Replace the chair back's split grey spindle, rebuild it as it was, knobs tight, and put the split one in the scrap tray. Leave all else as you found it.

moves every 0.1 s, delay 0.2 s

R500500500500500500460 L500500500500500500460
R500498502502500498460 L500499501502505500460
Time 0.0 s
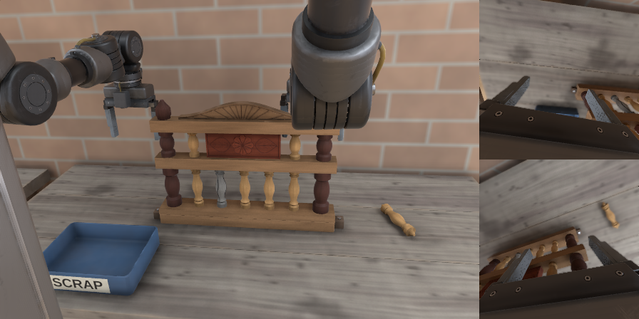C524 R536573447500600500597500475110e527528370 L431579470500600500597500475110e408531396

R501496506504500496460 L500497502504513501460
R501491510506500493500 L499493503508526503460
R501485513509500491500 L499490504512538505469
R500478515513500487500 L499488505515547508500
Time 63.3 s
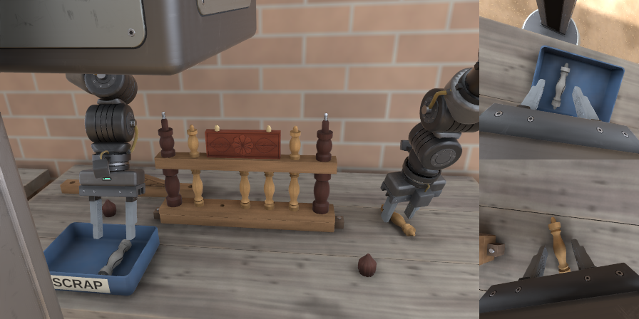C524 R583618433493594533598500522048e589507366 L436601399499594467400501507055e388504435

R500499499500500500460 L535437519501464495500e486467511
R500500500500500500471 L542440522498466496500e501467511
L548446525495470499500
R501500500 L552450528494473502500
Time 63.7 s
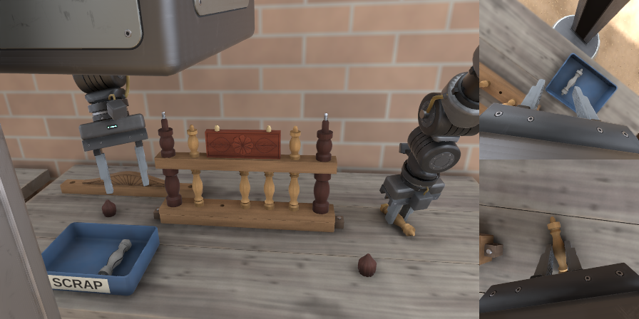C524 R583619433492594533598500522022e587509366 L447577405518595474407508465055e379492439

L553459530494476505500
L556464532496475508500
L558473535499472513500
R500500500 L559483537503468517500e581464493
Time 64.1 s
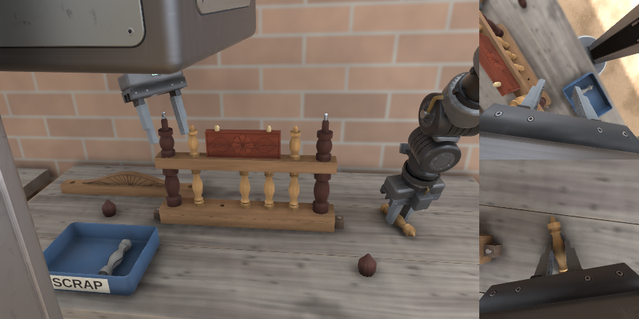C524 R583619433492594533598500522022e587508366 L467558417524594475426501433055e390480443

L556499537508464519500e591463483
L549513536513462519500e591475472
L533525526513471514500e569502472
L518533516510482508500e542517477
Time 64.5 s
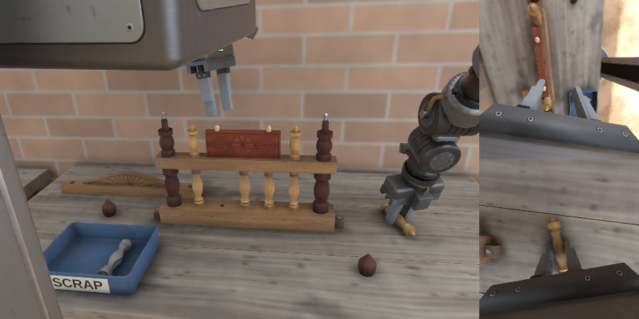C524 R583619433492594533598500522022e588509366 L492554434507599491471493405055e430465438

L505544508
L499550504502498500500
L498548501
L499539500
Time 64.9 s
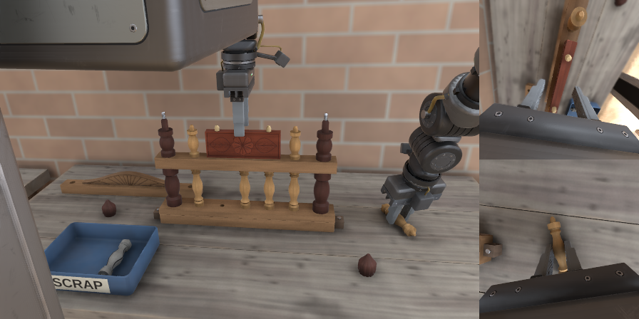C524 R583619433492594533598500522022e587508366 L497570438500600499487499401055e443475431

L500529499
L499522499501500500460
L499512501501500500460
L499505501500500500460
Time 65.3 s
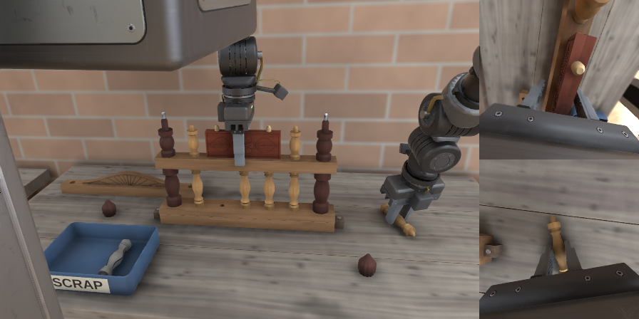C524 R583619433492594533598500522022e587508366 L497582438500600500487500401055e444483428

hold
hold
L500499499
L500499499500500500460
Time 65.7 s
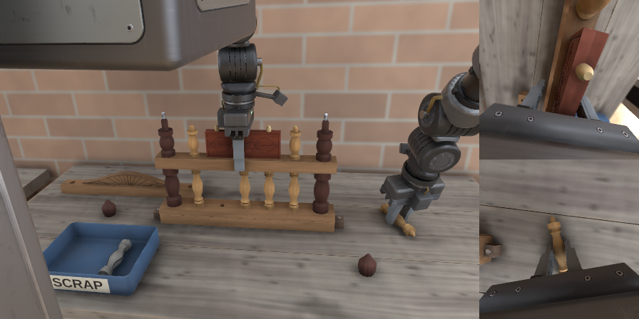C524 R583619433492594533598500522022e587508366 L497584438500600500487500401054e445485427

L500499501500500500464
hold
hold
hold
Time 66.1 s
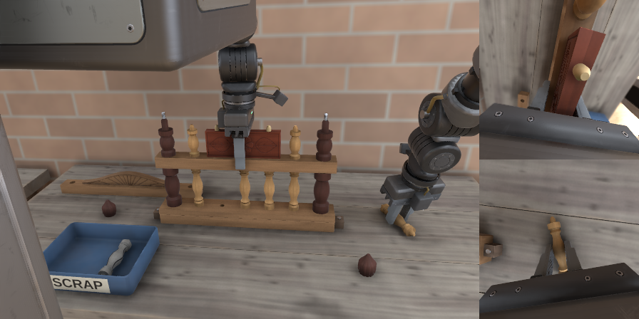C524 R583619433492594533598500522022e587508366 L497584438500600500487500401036e445485427

hold
hold
R500492500
R499483499500498500500
R497477495503489499500
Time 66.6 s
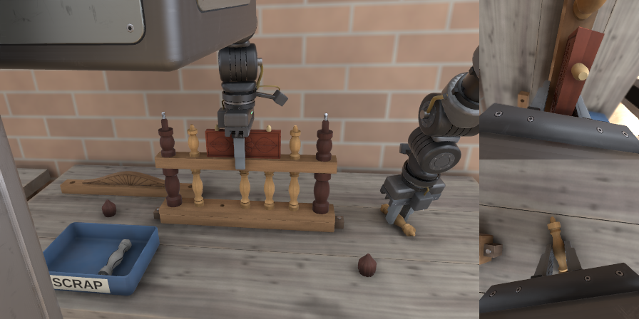C524 R583619433492594533598500522022e587508366 L497584438500600500487500401036e445485427

R491476490507478499500e524479484
R483475480515466499500
R473474472522458500500
R466476468529456498500
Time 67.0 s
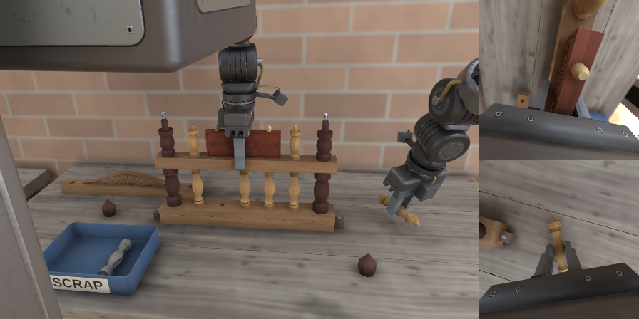C524 R581610430487592537591496541022e594502362 L497584438500600500487500401036e445485427

R461478470535458495500
R456480475539462490500
R452481479542467485500e500516474
R447483486543473480500
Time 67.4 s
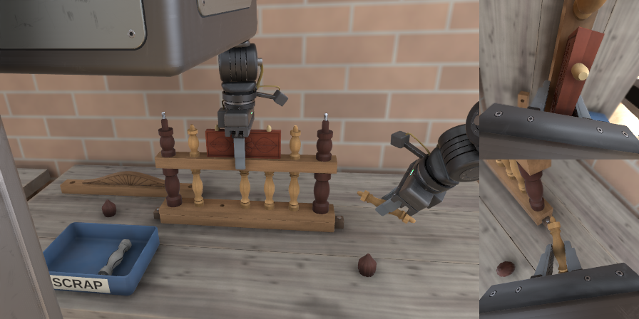C524 R565600417461570559547460579022e604499342 L497584438500600500487500401036e445485427

R444485492543478475500
R440489498541483468500 L500495501
R437492502539487463500 L499490501
R434495506534490458500e460548515 L500484501
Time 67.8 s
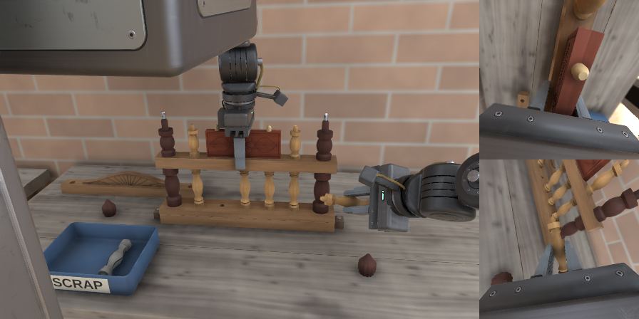C524 R547595412456547576508417555022e602506338 L497584438500600500487500401036e445485427

R433497509529493455500e453547520 L499480501
R432499512523494451500e446546522 L499475501
R434502513518496449500e440544521 L499473501
R434503515513496447500e434540523 L500475501
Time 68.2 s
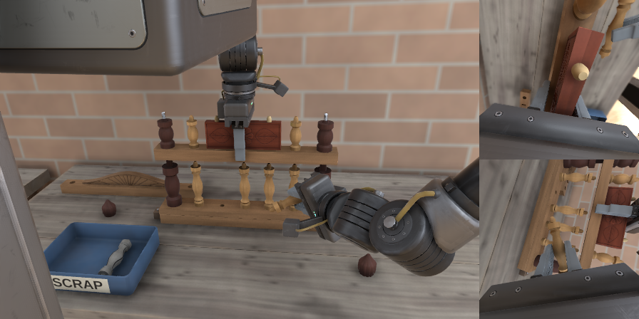C524 R517593416469531590443418509022e582529344 L497577438500600500487500401036e443480430

R436504516510496446500e429538513 L500480501
R446503518506496451500e435532502 L500489501
R458503518502496459500e445522502
R476502518501497473500
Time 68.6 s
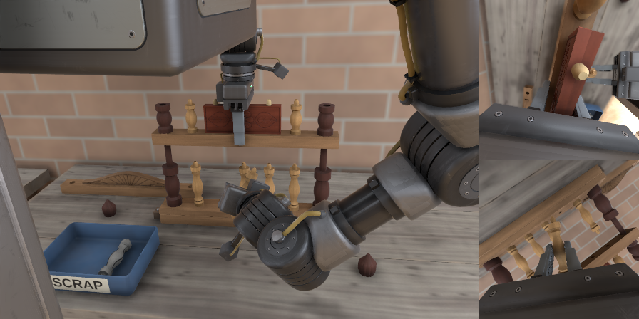C524 R494594421485532593405468496022e561541350 L497570438500600500487500401036e442476431

R490501516500498487500
R499501510500499496500
hold
hold
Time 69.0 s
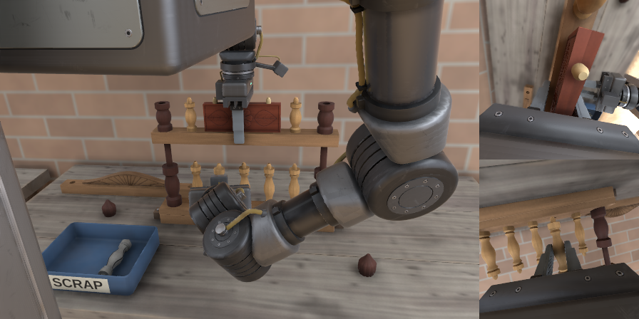C524 R485595428493534594400500492022e545547352 L497569438500600500487500401036e442475431

hold
R499500506
R499500514
R498500522
R498501526
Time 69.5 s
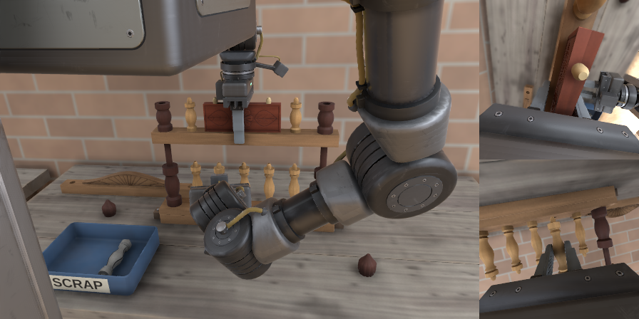C524 R485595429493534594400500492022e545546353 L497569438500600500487500401036e442475431

R498501524500499500500
R499501518
R500504510
R499506503
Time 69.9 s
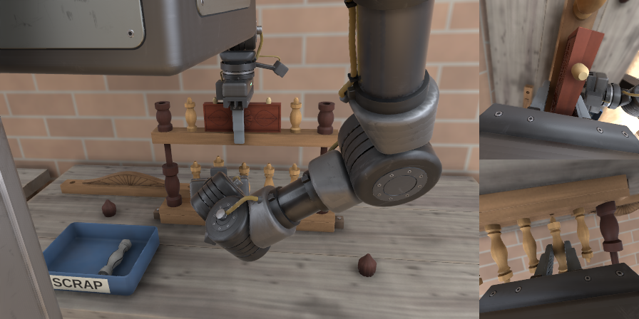C524 R484595439492534594400500492022e543544358 L497569438500600500487500401036e442475431

R500508500
R500509499
R500509500
R499508500
